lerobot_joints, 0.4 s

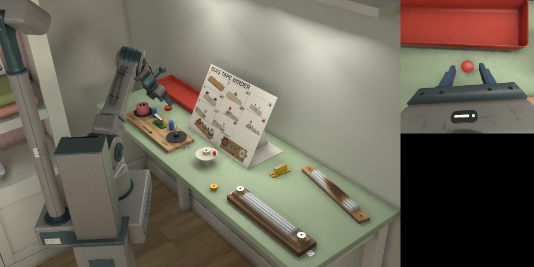R joints 15 58 17 72 -59 40 -98, 769 -146 48, 35 -38 -85, -74 -68 0, 56. Torso joints 580. Base. Camera -1304 -386 1141, 85 4 -53, 0 -100 -6
{"j1.pos": 15.1, "j2.pos": 57.7, "j3.pos": 17.1, "j4.pos": 72.4, "j5.pos": -58.7, "j6.pos": 39.9, "j7.pos": -98.3, "grip.pos": 51, "t1.pos": 579.9, "forward.pos": 0.0, "left.pos": 0.0, "turn_left.pos": 0.0}

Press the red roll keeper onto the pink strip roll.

{"j1.pos": 14.6, "j2.pos": 61.2, "j3.pos": 15.8, "j4.pos": 70.4, "j5.pos": -59.7, "j6.pos": 38.1, "j7.pos": -97.3, "grip.pos": 40, "t1.pos": 580.0, "forward.pos": 0.0, "left.pos": 0.0, "turn_left.pos": 0.0}
